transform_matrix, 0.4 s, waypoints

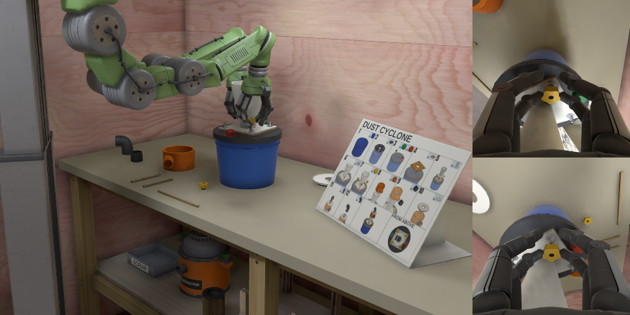R 551 134 232, -3 18 -98, -98 -17 0, 22, tips 18 -19 147, 18 19 146, -18 21 147, -18 -20 147. L 558 321 214, 5 -15 -99, 98 19 2, 22, tips 18 19 147, 18 -19 147, -18 -20 147, -18 20 147. Base. Camera 109 -1577 594, 21 94 -27, 98 -22 0
right matrix: 0.171 -0.985 -0.034 0.551 -0.969 -0.175 0.176 0.134 -0.180 0.003 -0.984 0.232; gripper: 0.022; thumb: 0.018 -0.019 0.147; index: 0.018 0.019 0.146; middle: -0.018 0.021 0.147; ring: -0.018 -0.020 0.147
left matrix: -0.186 0.982 0.045 0.558 0.971 0.191 -0.146 0.321 -0.152 0.017 -0.988 0.214; gripper: 0.022; thumb: 0.018 0.019 0.147; index: 0.018 -0.019 0.147; middle: -0.018 -0.020 0.147; ring: -0.018 0.020 0.147
base: 0.000 0.000 0.000

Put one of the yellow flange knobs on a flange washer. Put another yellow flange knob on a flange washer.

right matrix: 0.169 -0.985 -0.045 0.552 -0.970 -0.174 0.170 0.134 -0.175 0.015 -0.984 0.230; gripper: 0.023; thumb: 0.018 -0.020 0.146; middle: -0.018 -0.003 0.137; ring: -0.018 0.004 0.137
left matrix: -0.185 0.982 0.044 0.558 0.971 0.190 -0.146 0.320 -0.151 0.015 -0.988 0.212; gripper: 0.023; index: 0.018 -0.019 0.146; middle: -0.018 0.003 0.138; ring: -0.018 -0.005 0.137
